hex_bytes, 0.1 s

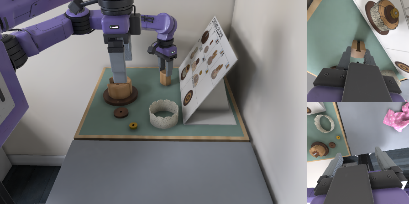R -77 271 513, 0 100 0, -3 0 -100, 94. L 37 545 970, 0 100 0, 62 0 -78, 39. Base. Camera 614, -2 59 81, 100 3 0

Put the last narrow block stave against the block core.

8008008008008008000007F6801700800800800B40800800800
